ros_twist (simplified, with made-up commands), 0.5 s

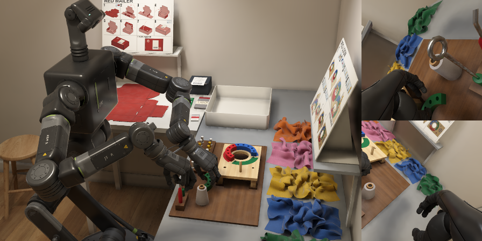R 456 -351 210, 0 0 -100, 98 18 0, 30, tips 15 24 124, 23 69 126, 6 69 125, -10 40 66, -21 39 59. L 496 -83 53, 11 24 -97, -92 40 0, 30, tips 15 -24 124, 24 -69 125, 6 -69 125, -10 -40 66, -22 -39 59. Base. Camera 767 -1459 1039, -23 86 -46, 97 23 -5

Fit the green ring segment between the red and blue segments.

right_twist: {linear: {x: 0.000, y: 0.000, z: 0.000}, angular: {x: 0.00, y: 0.00, z: 0.00}}
right_gripper: {position: 0.029}
right_thumb: {thumb_x: 0.000, thumb_y: 0.000, thumb_z: 0.000}
right_index: {index_x: 0.000, index_y: 0.000, index_z: 0.000}
right_middle: {middle_x: 0.000, middle_y: 0.000, middle_z: 0.000}
right_ring: {ring_x: 0.000, ring_y: 0.000, ring_z: 0.000}
right_little: {little_x: 0.000, little_y: 0.000, little_z: 0.000}
left_twist: {linear: {x: 0.000, y: -0.001, z: -0.044}, angular: {x: 0.00, y: 0.00, z: 0.00}}
left_gripper: {position: 0.027}
left_thumb: {thumb_x: 0.000, thumb_y: -0.006, thumb_z: 0.000}
left_index: {index_x: 0.000, index_y: 0.004, index_z: 0.000}
left_middle: {middle_x: 0.000, middle_y: 0.005, middle_z: 0.000}
left_ring: {ring_x: 0.000, ring_y: 0.000, ring_z: 0.000}
left_little: {little_x: 0.000, little_y: 0.000, little_z: 0.000}
cmd_vel: {linear: {x: 0.000, y: 0.000}, angular: {z: 0.000}}
